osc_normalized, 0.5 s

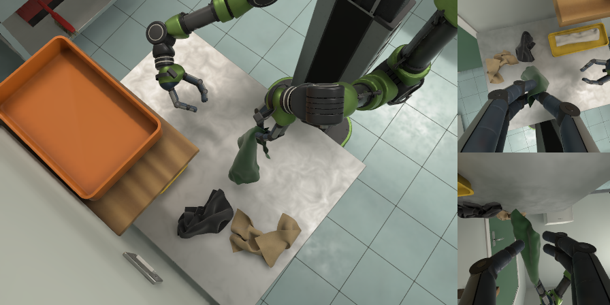R 413 -202 976, 0 94 -34, -100 0 0, 28, tips 0 -23 145, 12 22 147, -12 22 147. L 426 48 1202, 35 -12 -93, -31 -95 0, 0, tips 0 3 146, 12 -4 147, -12 -4 147. Base. Camera 729 210 2141, -21 -19 -96, -66 75 0

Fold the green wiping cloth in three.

[0.000, 0.000, 0.000, 0.000, 0.000, 0.000, 0.55, 0.000, 0.000, 0.000, 0.000, 0.000, 0.000, 0.000, 0.000, 0.000, 0.000, 0.017, -0.019, 0.212, -0.304, -0.390, 1.00, 0.000, 0.000, 0.000, 0.000, 0.000, 0.000, 0.000, 0.000, 0.000, 0.000, 0.000, 0.000]
